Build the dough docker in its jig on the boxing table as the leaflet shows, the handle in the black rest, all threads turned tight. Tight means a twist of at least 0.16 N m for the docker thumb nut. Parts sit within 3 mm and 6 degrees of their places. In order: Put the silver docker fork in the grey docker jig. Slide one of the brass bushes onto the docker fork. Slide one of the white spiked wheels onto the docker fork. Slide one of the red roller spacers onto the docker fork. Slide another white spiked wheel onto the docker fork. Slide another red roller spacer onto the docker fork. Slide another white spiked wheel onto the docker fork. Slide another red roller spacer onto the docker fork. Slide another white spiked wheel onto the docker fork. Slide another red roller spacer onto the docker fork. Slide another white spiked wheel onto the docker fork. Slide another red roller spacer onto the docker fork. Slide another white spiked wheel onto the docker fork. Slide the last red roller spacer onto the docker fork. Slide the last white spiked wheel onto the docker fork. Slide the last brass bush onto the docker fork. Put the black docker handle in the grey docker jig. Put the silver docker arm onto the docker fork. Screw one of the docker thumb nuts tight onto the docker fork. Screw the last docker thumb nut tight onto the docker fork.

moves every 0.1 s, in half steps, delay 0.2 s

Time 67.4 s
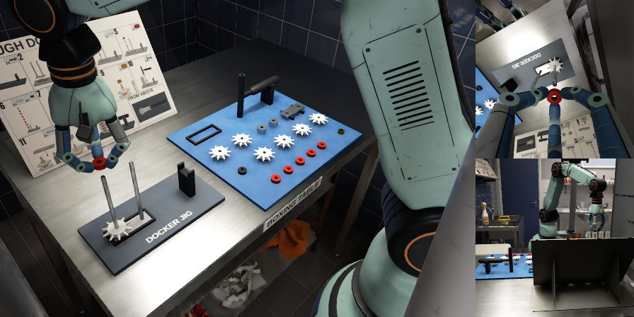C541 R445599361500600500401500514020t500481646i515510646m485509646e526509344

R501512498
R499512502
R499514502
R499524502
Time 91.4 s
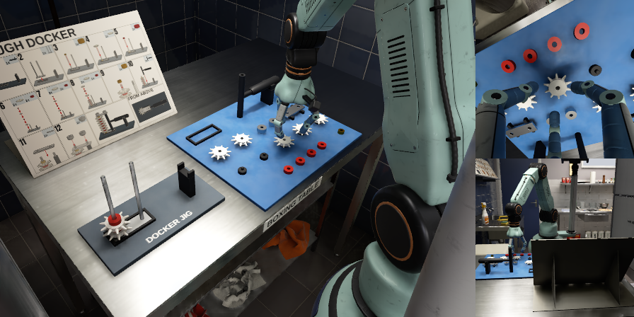C541 R537632439500600500401500514056t500464647i531518647m469518647e551512375

hold
R500510500
R498524499
R497534501
R498540499
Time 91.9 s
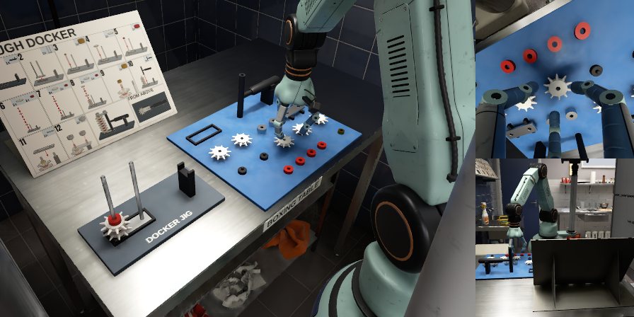C541 R537633439500600500401500514056t500464647i531518647m469518647e550512376

R500536500
R500526500
R500514500
hold
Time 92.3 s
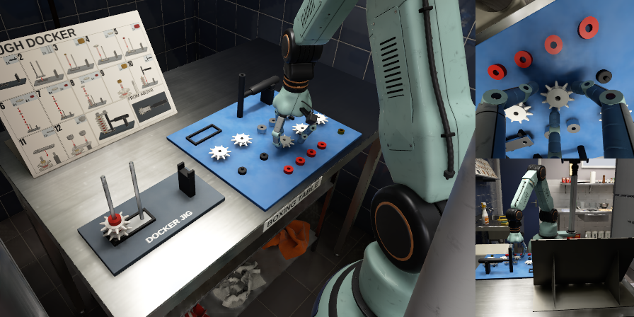C541 R537641439500600500401500514056t500464647i531518647m469518647e549515380

hold
hold
Rt500512500i490494500m510494500
hold
Rt500513500i489494500m511494500
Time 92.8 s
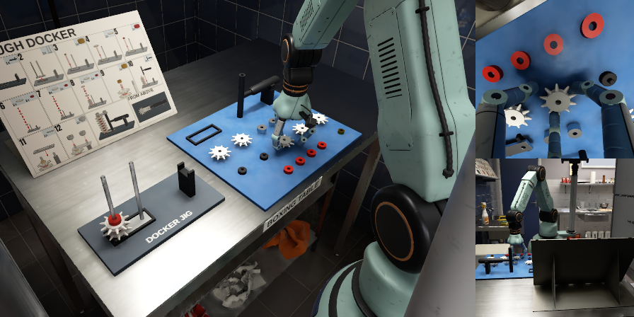C541 R537643439500600500401500514056t500464647i531518647m469518647e549516381

Rt500506500i496498500m510495500
Rt500506500i500501499m500501499
Rt500502499i493498498m505498498
Rt500504497i490496496m508497496
